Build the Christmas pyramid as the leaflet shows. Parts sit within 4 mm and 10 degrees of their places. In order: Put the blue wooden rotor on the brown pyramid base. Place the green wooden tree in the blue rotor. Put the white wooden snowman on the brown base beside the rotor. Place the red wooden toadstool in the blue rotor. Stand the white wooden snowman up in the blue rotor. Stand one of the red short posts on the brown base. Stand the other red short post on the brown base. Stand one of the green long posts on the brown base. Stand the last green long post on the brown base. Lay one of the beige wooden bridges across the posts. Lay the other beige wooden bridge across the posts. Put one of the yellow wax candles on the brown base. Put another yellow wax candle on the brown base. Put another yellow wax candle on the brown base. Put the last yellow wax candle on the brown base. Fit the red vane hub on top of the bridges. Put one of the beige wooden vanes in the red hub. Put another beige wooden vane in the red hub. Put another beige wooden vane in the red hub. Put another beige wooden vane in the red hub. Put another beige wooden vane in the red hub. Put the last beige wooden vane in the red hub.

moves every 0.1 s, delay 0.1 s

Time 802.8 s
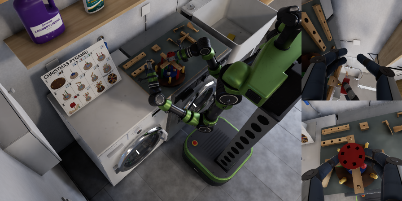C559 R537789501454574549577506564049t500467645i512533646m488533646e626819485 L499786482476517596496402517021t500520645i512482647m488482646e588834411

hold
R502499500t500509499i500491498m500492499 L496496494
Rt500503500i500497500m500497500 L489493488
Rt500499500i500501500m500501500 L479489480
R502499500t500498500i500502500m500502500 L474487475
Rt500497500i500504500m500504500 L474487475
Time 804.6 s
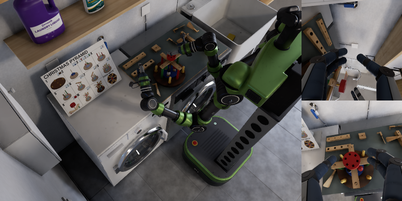C559 R538772503449566555576504565069t500456645i512542646m488542646e617813484 L488781472476517596496402517021t500520645i512482647m488482646e577832411

R479462545518496512500
R484470537514497511500
R489477527510497508500
R494486516506499506500
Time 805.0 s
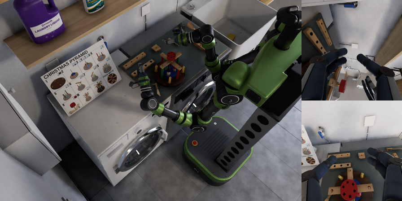C559 R530759518440547564573500568069t500456645i512542646m488542646e614810491 L488781472476517596496402517021t500520645i512482647m488482646e577832411

hold
hold
hold
hold
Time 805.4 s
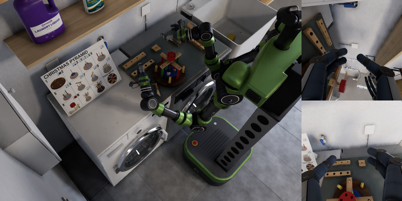C559 R528756520437542565573501569069t500456645i512542646m488542646e614810492 L488781472476517596496402517021t500520645i512482647m488482646e577832411

hold
hold
hold
R501499500 L502499500
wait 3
R502498500 L502497500
R502493500e500493501 L502492500e499493500
R502485500e500485501 L502485500e499486500
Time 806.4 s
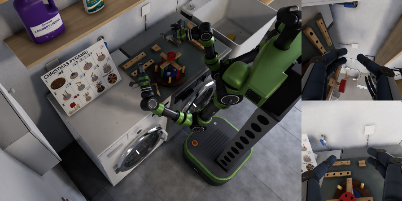C559 R528756521437542566573501569069t500456645i512542646m488542646e614810492 L489781472476517596496402517021t500520645i512482647m488482646e577832411

R502476500e499477501 L501476500e499477500
R502468500e497470501 L502468500e497472500
R502465500e496467501 L502464500e496470500
R502466500e497467501 L502465500e497470500
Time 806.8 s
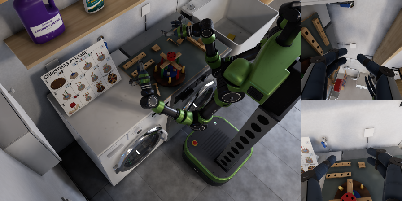C559 R528748521437542566573501569069t500456645i512542646m488542646e613802492 L489773472476517596496402517021t500520645i512482647m488482646e576825411

R502468500e498469501 L501468500e498470500
R502470500e499470501 L501470500e499470500
R502470500e500470501 L501470500e500471500
R502470500e500470501 L502469500e499470500
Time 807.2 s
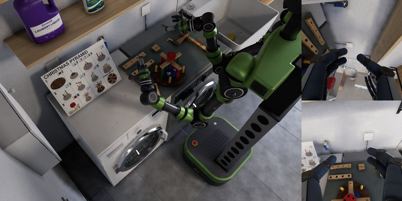C559 R528739521437542566573501569069t500456645i512542646m488542646e613795492 L488764472476517596496402517021t500520645i512482647m488482646e576818411

R502469500e499470501 L502469500e499470500
R501470500e500470500 L502470500e500471500
R501471500e500471500 L502471500e500471500
R501472500e501472500 L502472500e500471500
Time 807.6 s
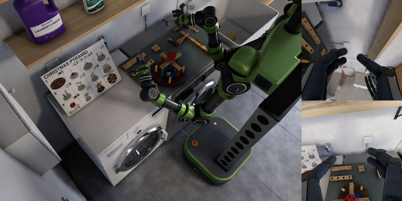C559 R528730521437542566573501569069t500456645i512542646m488542646e613786492 L488755472476517596496402517021t500520645i512482647m488482646e576809411

R502476499e503474500 L502475500e502471500
R502482499e504480500 L502482500e503477500
hold
R502495500
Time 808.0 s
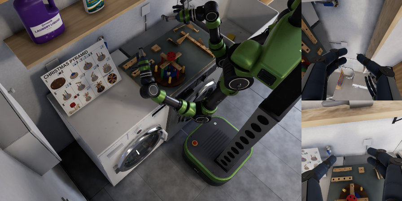C559 R528724521437542566573501569069t500456645i512542646m488542646e613778492 L489748472476517596496402517021t500520645i512482647m488482646e577800411

hold
L501498500
hold
hold
hold
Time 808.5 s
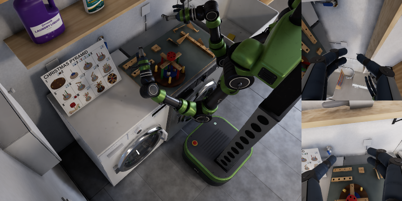C559 R528723521437542566573501569069t500456645i512542646m488542646e614777492 L488748472476517596496402517021t500520645i512482647m488482646e577799411

B498498500
B489490500
B478478500
B467468500
B462463500
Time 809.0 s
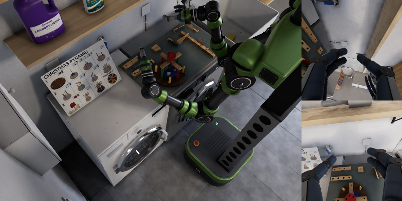C559 R534724520438543566573500569069t500456645i512542646m488542646e625777492 L495749472477518596495402517021t500520645i512482647m488482646e588799410

B462463500
B468468500
B478478500
B490491500
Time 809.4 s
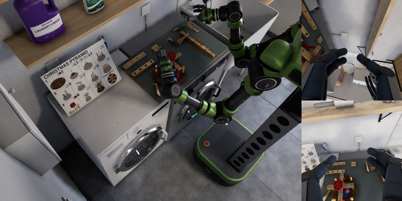C559 R558722520437542566573501569069t500456645i512542646m488542646e641777491 L518747471476517596497401517021t500520645i512482647m488482646e604799410

hold
hold
hold
hold
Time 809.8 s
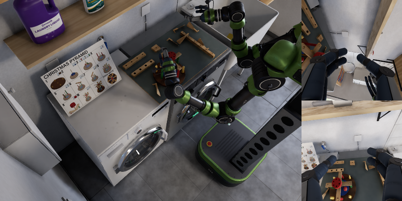C559 R558723520437542566572500569069t500456645i512542646m488542646e644777491 L518748471476518596496402517021t500520645i512482647m488482646e607799410

hold
hold
hold
hold
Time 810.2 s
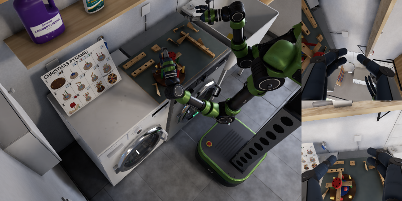C559 R559723519437542566573501569069t500456645i512542646m488542646e644777491 L520747471476517596496402517021t500520645i512482647m488482646e607799410

hold
hold
hold
hold
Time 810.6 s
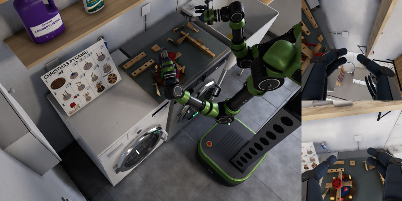C559 R558723519437542566573501569069t500456645i512542646m488542646e644777491 L518748471476517596496402517021t500520645i512482647m488482646e607799410

hold
R501508503500500499500t500505500i500496500m500496500 L501501506496501504500
R499519508499501497500t500512500i500488500m500488500 L500502513491503509500
R498536515499501493500t500512500 L500503521484505516500
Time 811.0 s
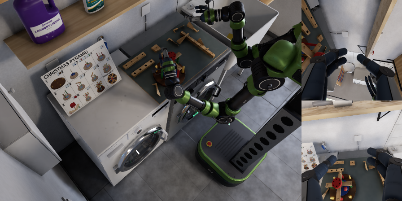C559 R558723519437542566573501569068t500457645i512542646m488542646e644777491 L519748471476518596497402518021t500520645i512482647m488482646e607799410

R497550521498502489500t500512500i500488500m500488500 L500504526478507521500
R496562525498503485500t500502500i500499500m500499500 L500504528474508525500
R495570528497503482500t500506499i500496499m500496499 L500504528471508526500
R495575530497504481500t500501500i500499500m500499500 L500504528471508527500
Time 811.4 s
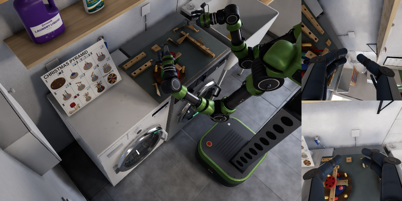C559 R557739526445550566574493567043t500470645i512530646m488530646e650781494 L518750479477535591520410539021t500520645i512482647m488482646e596795413

R495577530496504481500t500505499i500495499m500495499 L500504528470508528500
R496578531496504481500t500502501i500498501m500498501 L500504528471508528500
R495578530496503481500t500503500i500499500m500499500 L500504528470509528500
R495579530497503481500t500507498i500495499m500495499 L501504528470509528500
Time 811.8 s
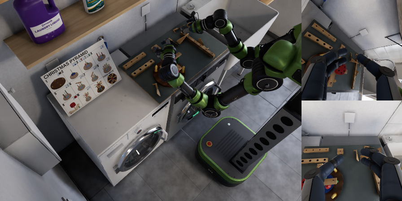C559 R555760534457561566574482565037t500473645i512527646m488527646e653783496 L517752486473552581544432559021t500520645i512482647m488482646e588792417

R495579529497503482500t500502500i500498500m500498500 L501505528470509527500
R495579529497503482500t500505499i500495500m500495500 L501505528471508527500
R495579529497503483500t500496501i500501501m500501501 L501505528473508525500
R494578529497503483500t500496501 L501504526477507522500
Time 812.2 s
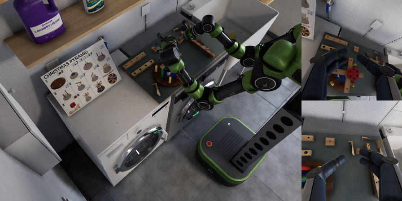C559 R553788544474571565571467563029t500478644i512524646m488524646e653783499 L517755496460568562566474571021t500520645i512482647m488482646e580786428

R495578529497503484500 L501503522483505517500
R496572528497503484500 L502502515489503511500
R497564527498502486500 L502501508
R499549525498501490500
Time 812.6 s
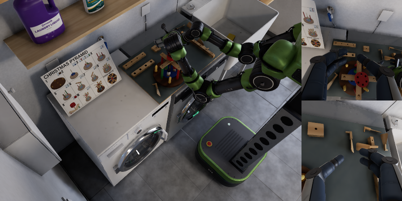C559 R551811553490576564566457561034t500474645i512525647m488525647e648778503 L516756502451570552572499569021t500520645i512482647m488482646e579783435

R501535521
R502520514
R502509508500500500500
hold
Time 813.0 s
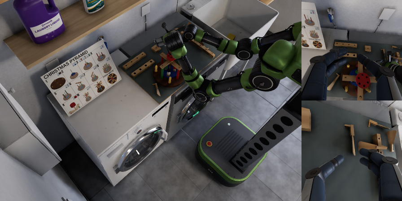C559 R550823559496577563563453562035t500474645i512525647m488525647e646775506 L516756502451571551572500569021t500520645i512482647m488482646e579783435

hold
hold
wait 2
R501503504t500505500i500495500m500495500
R501507509499501499500
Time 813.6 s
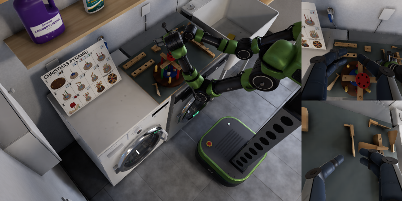C559 R550823560496577564563453561035t500474645i512525647m488525647e646775506 L516756502451571551572500569021t500520645i512482647m488482646e579783435

R502512514t500505500i500495500m500495500
R502515517t500505500i500495500m500495500
R502515516t500505500i500495500m500495500
R503512513t500505500i500495500m500495500
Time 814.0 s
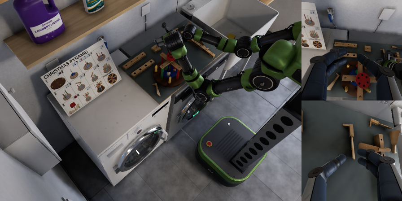C559 R550827564497578563563453561022t500480645i512519647m488519647e644773509 L516756502451571551572500569021t500520645i512482647m488482646e579783435

R503508509t500505500i500495500m500495500
R502504505t500505500i500495500m500495500
Rt500505500i500495500m500495500
R501500501t500505500i500495500m500495500
